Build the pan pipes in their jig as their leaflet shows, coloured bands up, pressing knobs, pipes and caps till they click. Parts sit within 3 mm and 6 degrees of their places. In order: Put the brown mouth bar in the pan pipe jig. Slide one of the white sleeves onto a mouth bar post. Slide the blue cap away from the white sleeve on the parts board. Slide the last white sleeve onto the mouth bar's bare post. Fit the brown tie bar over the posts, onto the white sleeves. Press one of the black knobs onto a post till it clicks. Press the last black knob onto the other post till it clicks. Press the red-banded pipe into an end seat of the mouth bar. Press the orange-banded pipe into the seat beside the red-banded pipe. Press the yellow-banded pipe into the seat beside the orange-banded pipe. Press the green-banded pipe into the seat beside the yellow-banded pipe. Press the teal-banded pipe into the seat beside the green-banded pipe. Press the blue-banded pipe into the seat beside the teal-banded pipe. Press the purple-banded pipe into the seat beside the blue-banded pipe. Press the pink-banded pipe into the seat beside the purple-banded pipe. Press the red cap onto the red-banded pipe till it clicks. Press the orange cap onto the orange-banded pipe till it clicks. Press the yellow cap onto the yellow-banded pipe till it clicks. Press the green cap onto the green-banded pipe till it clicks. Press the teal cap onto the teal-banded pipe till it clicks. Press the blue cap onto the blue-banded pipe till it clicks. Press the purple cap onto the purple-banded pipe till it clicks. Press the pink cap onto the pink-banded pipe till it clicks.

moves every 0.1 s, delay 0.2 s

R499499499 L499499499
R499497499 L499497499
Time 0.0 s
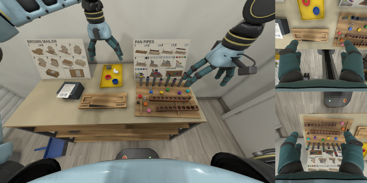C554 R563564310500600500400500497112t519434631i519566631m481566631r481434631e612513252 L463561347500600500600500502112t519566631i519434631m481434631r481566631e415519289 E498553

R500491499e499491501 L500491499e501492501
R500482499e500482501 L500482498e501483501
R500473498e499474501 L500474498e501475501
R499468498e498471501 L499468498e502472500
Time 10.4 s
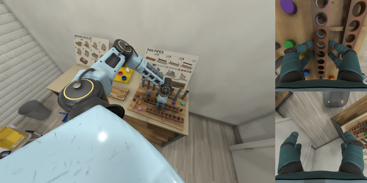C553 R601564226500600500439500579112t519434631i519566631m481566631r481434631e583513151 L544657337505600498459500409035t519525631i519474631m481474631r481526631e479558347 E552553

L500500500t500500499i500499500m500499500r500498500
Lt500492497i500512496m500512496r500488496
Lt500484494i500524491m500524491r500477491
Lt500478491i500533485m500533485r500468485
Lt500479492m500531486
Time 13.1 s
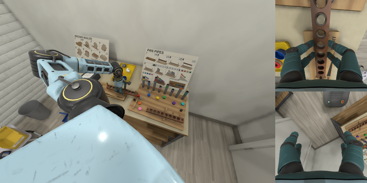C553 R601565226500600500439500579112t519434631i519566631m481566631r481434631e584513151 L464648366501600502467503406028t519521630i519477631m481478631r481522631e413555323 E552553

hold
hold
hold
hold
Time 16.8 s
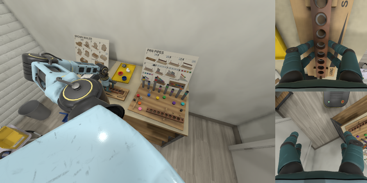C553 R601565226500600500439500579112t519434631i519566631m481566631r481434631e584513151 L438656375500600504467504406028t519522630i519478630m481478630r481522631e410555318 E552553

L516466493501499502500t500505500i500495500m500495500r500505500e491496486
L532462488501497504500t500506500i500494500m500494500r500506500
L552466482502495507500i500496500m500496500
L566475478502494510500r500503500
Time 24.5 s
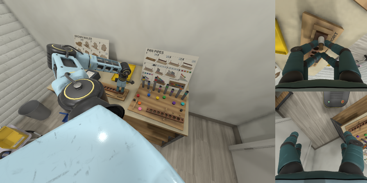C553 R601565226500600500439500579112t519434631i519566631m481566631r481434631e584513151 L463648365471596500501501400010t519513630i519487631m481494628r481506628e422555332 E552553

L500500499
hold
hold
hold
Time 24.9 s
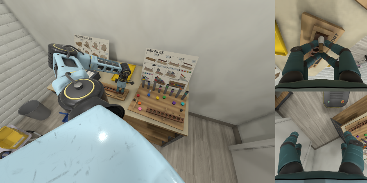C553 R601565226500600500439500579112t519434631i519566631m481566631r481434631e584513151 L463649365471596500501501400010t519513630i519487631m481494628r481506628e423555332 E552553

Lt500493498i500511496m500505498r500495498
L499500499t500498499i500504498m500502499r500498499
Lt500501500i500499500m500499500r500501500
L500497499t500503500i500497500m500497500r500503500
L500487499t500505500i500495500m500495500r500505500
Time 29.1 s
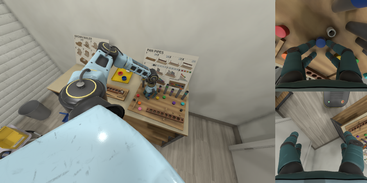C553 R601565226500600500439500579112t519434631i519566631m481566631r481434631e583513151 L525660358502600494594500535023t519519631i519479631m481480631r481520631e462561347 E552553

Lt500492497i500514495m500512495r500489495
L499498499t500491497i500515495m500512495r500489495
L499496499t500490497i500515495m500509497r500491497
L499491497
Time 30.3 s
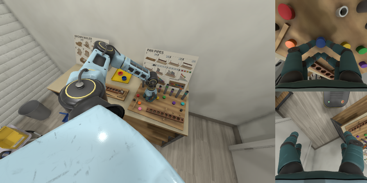C553 R601565226500600500439500579112t519434631i519566631m481566631r481434631e583513151 L523657347503600494594500535020t519517631i519481631m481493627r481507627e458560347 E552553

L499504499
hold
hold
hold
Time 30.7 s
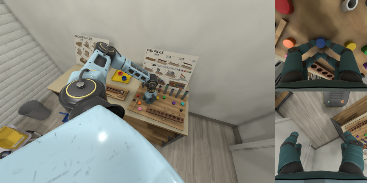C553 R601565226500600500439500579112t519434631i519566631m481566631r481434631e583513151 L523660345502600494594500535020t519517631i519481631m481493627r481507627e459561347 E552553

L500500499t500495498i500508497m500501499r500499499
Lt500501500i500501500m500499500r500499500
Lt500502500i500498500m500498500r500502500
L499498500t500504500i500496500m500496500r500504500
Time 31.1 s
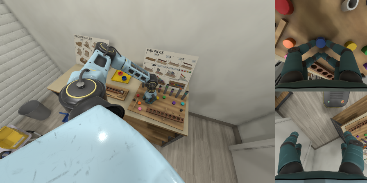C553 R601565226500600500439500579112t519434631i519566631m481566631r481434631e583513151 L523660345502600494594500535022t519518631i519480631m481492627r481507627e459561347 E552553

L499488500t500508500i500492500m500488502r500512502
L500478503500501500500t500508500i500492500m500486503r500514503
L501473515502505501500t500504500i500497500m500487503r500513503
L501475529505511502500r500509502e499488501
L503483538510523502500i500502500m500495501r500506501e507489502
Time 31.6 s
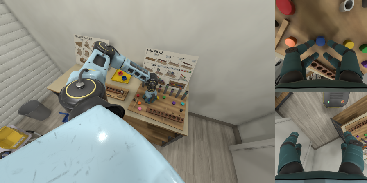C553 R601565226500600500439500579112t519434631i519566631m481566631r481434631e583513151 L523656346503600494594500535035t519525631i519474631m481484629r481515629e457559347 E552553

L503492540513531502500e507493501
L502500535513529502500
L501504529510522501500
L500504518506512500500m500499500
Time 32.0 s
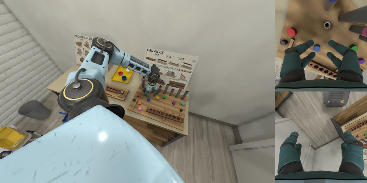C553 R601565226500600500439500579112t519434631i519566631m481566631r481434631e583513151 L524650358500600503599499512035t519526631i519474631m481476631r481524631e458556348 E552553

L500502508
hold
hold
hold
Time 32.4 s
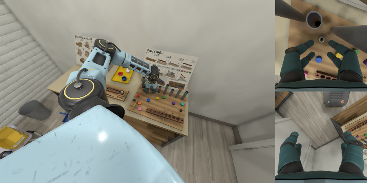C553 R601566226500600500439500579112t519434631i519566631m481566631r481434631e584513151 L525652365501599511600500493035t519526631i519474631m481475631r481525631e460557348 E552553

L500504499501500500500t500496500i500505500m500504500r500496500
L500509499
L500513499t500496500i500505500m500504500r500496500
L500514499t500501500i500501500m500501500r500499500
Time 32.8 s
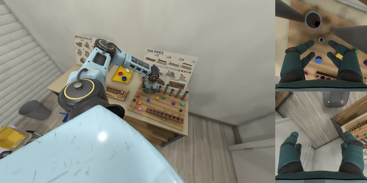C553 R601566226500600500439500579112t519434631i519566631m481566631r481434631e584513151 L525653366501599512600500493031t519524631i519476631m481476631r481524631e460558348 E552553

L500513499t500497500i500506499m500505499r500495499
L499511499i500502500m500502500r500498500
Li500505498m500504499r500496499
L500502500i500499501m500500501r500500501
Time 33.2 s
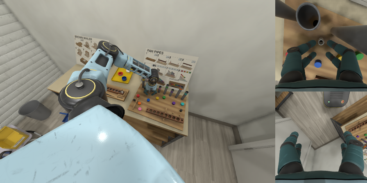C553 R601566226500600500439500579112t519434631i519566631m481566631r481434631e584513151 L525658365501599512600500493024t519521631i519481631m481480630r481520630e462560348 E552553

L500500500t500498499i500505499m500504499r500496499
Lt500501501i500498501m500499501r500501501
Lt500500501
Lt500497501i500504501m500503501r500497501
L499500499t500495500i500504500
L499501499t500494500i500505500m500505500r500495500
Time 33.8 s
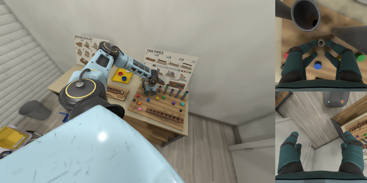C553 R601566226500600500439500579112t519434631i519566631m481566631r481434631e584513151 L525659366501599513600500493021t519519631i519483631m481482631r481518631e463560348 E552553

Lt500494500i500504500m500505500r500495500
Lt500497499i500505499m500504499r500496499
Lt500495497i500511495m500508496r500492496
Lt500492496i500516493m500512494r500488494
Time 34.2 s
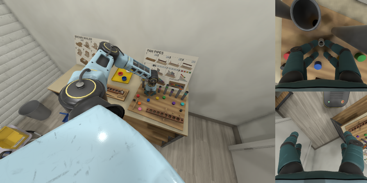C553 R601566226500600500439500579112t519434631i519566631m481566631r481434631e584513151 L525660366501599513600500493013t519514632i519485631m481486631r481514631e463561348 E552553

L499499500
L499495500t500490496i500515494m500508497r500492497
L498487499
L495478499
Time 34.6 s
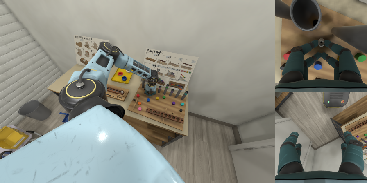C553 R601566226500600500439500579112t519434631i519566631m481566631r481434631e584513151 L525660366501599513600500493011t519514631i519487631m481494628r481506628e463561347 E552553

L481471501
L464468503
L447469504
L435472505500499500500
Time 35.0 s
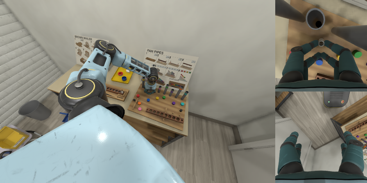C553 R601566226500600500439500579112t519434631i519566631m481566631r481434631e583513151 L521652366501599513600500493010t519513630i519487631m481494628r481506628e453557347 E552553

L428476506499498500500
L426479506499498501500e434501463
L425482506499498501500e438506456
L424484505500498501500
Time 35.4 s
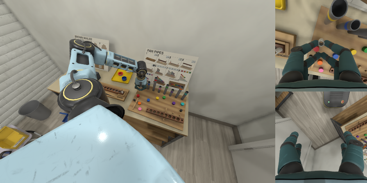C553 R601566226500600500439500579112t519434631i519566631m481566631r481434631e584513151 L502643368502599513600499494010t519513630i519487631m481494628r481506628e435555341 E552553

L424485505500497501500
L423487505
L423488506500498501500e468502453
L422490506500498501500e474502455
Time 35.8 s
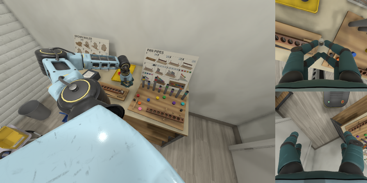C553 R601564226500600500439500579112t519434631i519566631m481566631r481434631e584513151 L473635371501599513600499497010t519513630i519487631m481494628r481506628e411556320 E552553

L422492506500497501500e479501458
L422493506e484499463
L423495506500498501500e488500468
L423498505e492500476
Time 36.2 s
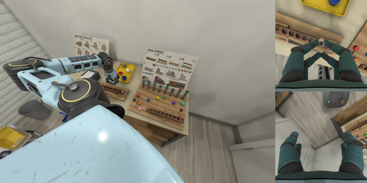C553 R601564226500600500439500579112t519434631i519566631m481566631r481434631e584513151 L449632373501599513600499499010t519513630i519487631m481494628r481506628e404556308 E552553

L427503505500499501500e495502483
L433508505e497502489
L450513504e500506498
L469515502
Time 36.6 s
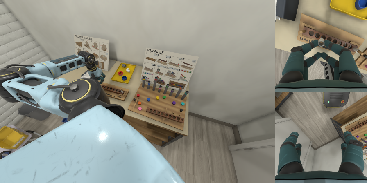C553 R601565226500600500439500579112t519434631i519566631m481566631r481434631e584513151 L419632376501599512600499501010t519513630i519487631m481494628r481506628e401557298 E552553

L485511501
hold
hold
hold
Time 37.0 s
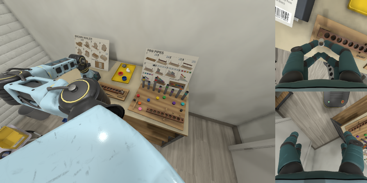C553 R601565226500600500439500579112t519434631i519566631m481566631r481434631e584513151 L409637377500599512600500501010t519513630i519487631m481494628r481506628e401559297 E552553

hold
hold
hold
L501499499
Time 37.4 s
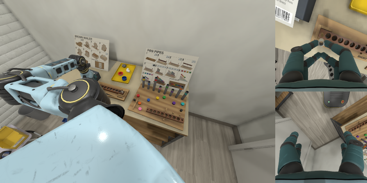C553 R601565226500600500439500579112t519434631i519566631m481566631r481434631e584513151 L408637377500599513600500501010t519513630i519487631m481494628r481506628e401559298 E552553

hold
hold
hold
L502501504503500500500
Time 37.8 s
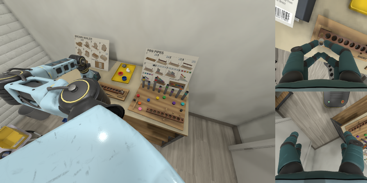C553 R601565226500600500439500579112t519434631i519566631m481566631r481434631e584513151 L408637377500599513600500501010t519513630i519487631m481494628r481506628e401559298 E552553

L503503509506500501500
L502505509506500501500t500491497i500516493
L501507505
L500508501
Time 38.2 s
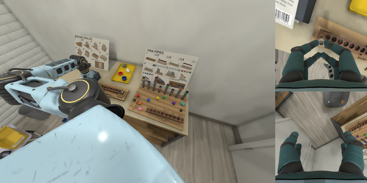C553 R601565226500600500439500579112t519434631i519566631m481566631r481434631e584513151 L409638379499599517600501501010t519513630i519487631m481494628r481506628e401559298 E552553

L500510499
L500518499
L500526499
L500525499e503509506
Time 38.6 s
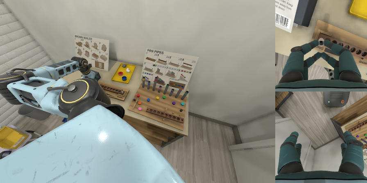C553 R601565226500600500439500579112t519434631i519566631m481566631r481434631e584513151 L409642380499598519600501501010t519513631i519487631m481494628r481506628e401560299 E552553

L500518498e502508503
L500511498
L500508498
hold
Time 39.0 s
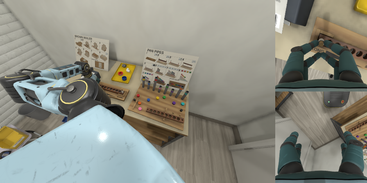C553 R601565226500600500439500579112t519434631i519566631m481566631r481434631e584513151 L409649380499598518600501501010t519513631i519487631m481494628r481506628e402562301 E552553

hold
L500502499
hold
hold
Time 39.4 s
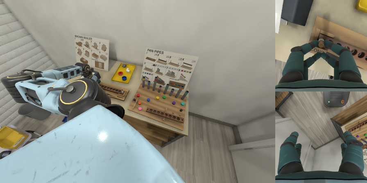C553 R601565226500600500439500579112t519434631i519566631m481566631r481434631e584513152 L409650380499598519600501501010t519513631i519487631m481494628r481506628e402563302 E552553

L500490499
L500478499
L500469499e496491492
L500467498e496491491
L499472493497500499500e497493493
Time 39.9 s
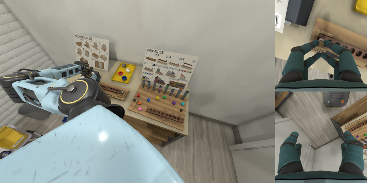C553 R601565226500600500439500579112t519434631i519566631m481566631r481434631e584513151 L409646380499598519600501501010t519514631i519487631m481494628r481506628e402561300 E552553

L499480489494500499500e498493495
L498489490494500499500
hold
hold
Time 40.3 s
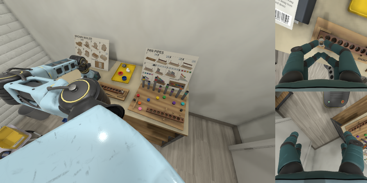C553 R601564226500600500439500579112t519434631i519566631m481566631r481434631e584513152 L409637378499599515600500501010t519514631i519487631m481494628r481506628e401558298 E552553

hold
L501500504503500500500
L502500509506500501500
L502503508506500501500
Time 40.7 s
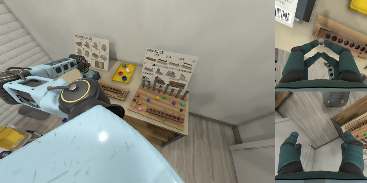C553 R601564226500600500439500579112t519434631i519566631m481566631r481434631e584513151 L409637377500599514600500501010t519514631i519487631m481494628r481506628e401558298 E552553

L501506504
L500508501
L500510499
L500518499
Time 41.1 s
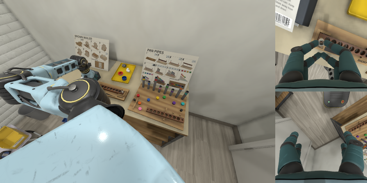C553 R601564226500600500439500579112t519434631i519566631m481566631r481434631e584513151 L409638380499598518600501501010t519514631i519487631m481494628r481506628e401558298 E552553

L500525499e503510506
L500524499
L500518499
L501512499
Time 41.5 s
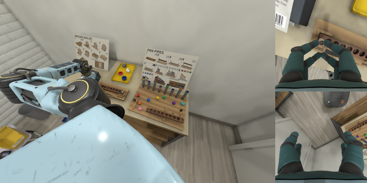C553 R601564226500600500439500579112t519434631i519566631m481566631r481434631e584513151 L409646380499598518600501501010t519514631i519487631m481494628r481506628e402561300 E552553

L501508498
L501504498
hold
hold
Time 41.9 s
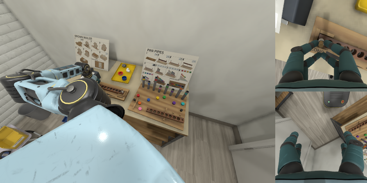C553 R601564226500600500439500579112t519434631i519566631m481566631r481434631e584513151 L409650380499598519600501501010t519513631i519487631m481494628r481506628e402562301 E552553

L500501499t500494498i500512495m500505498r500495498
Lt500498499i500504498m500502499r500498499
Lt500501500i500499500m500499500r500501500
L500498498t500503500i500497500m500497500r500503500
L500488499t500505500i500495500m500495500r500505500
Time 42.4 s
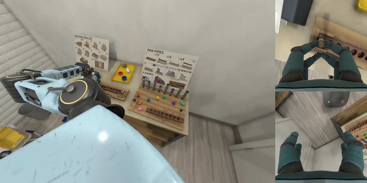C553 R601564226500600500439500579112t519434631i519566631m481566631r481434631e584513151 L409650380499598519600501501011t519514631i519487631m481494628r481506628e402562301 E552553

L501475498t500518500i500483500m500481502r500519502
L507457496500498500500t500517500i500482500m500478502r500522502e495489488
L516445492499495500500i500486500m500480502r500520502e494485484
L531444485498491499500e495484486
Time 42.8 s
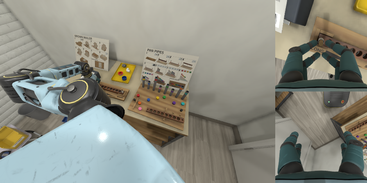C553 R601564226500600500439500579112t519434631i519566631m481566631r481434631e584513151 L410645379499598519600501501032t519525631i519477631m481484630r481516630e401560299 E552553

L546452478497488499500t500501500i500498500e496484489
L558466473496486499500m500497500r500503500e498489495
L566479470496484499500e500492503
L569491468495482499500e503497513
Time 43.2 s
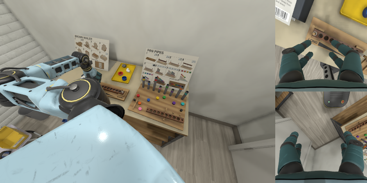C553 R601565226500600500439500579112t519434631i519566631m481566631r481434631e584513152 L421627374498599517599500512050t519533631i519467631m481468631r481531631e400555294 E552553

L570498467495480498500e506500521
L570504467495479498500e509503529
L570508467495478497500e512505534
L570512467495478497500e517506541
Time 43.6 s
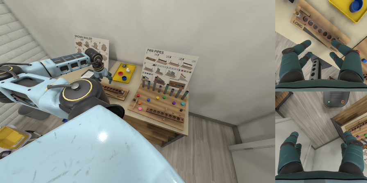C553 R601565226500600500439500579112t519434631i519566631m481566631r481434631e584513152 L445624363495599511594500534050t519533631i519467631m481467631r481533631e401554300 E552553

L570514467495478496500e523505546
L570516467495477496500e527504549
L569517468496477496500e534504551
L568518468496478496500
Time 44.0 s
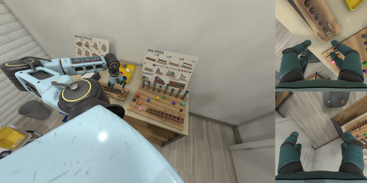C553 R601565226500600500439500579112t519434631i519566631m481566631r481434631e584513151 L467628353496600506584500555050t519533631i519467631m481467631r481533631e406555311 E552553

L568519467496479496500
L568520467497479495500
L568521467497480495500
L567521467498481495500
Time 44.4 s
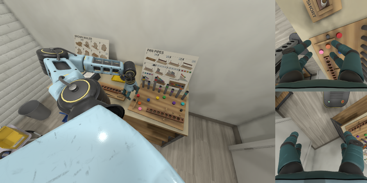C553 R601565226500600500439500579112t519434631i519566631m481566631r481434631e584513151 L491634342499600500566501575050t519533631i519467631m481467631r481533631e420555330 E552553

L568521467498483495500
L568520467498485495500e578504523
L568519467498488496500e580508514
L565517468499492497500e576509506
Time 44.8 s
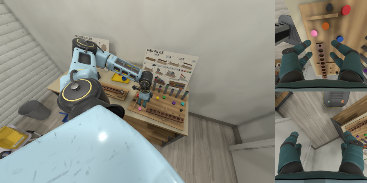C553 R601565226500600500439500579112t519434631i519566631m481566631r481434631e584513151 L517643330504600498545500590050t519533631i519467631m481467631r481533631e451555346 E552553

L561515470e571512498
L549510476e556510494
L535506482
L519503490
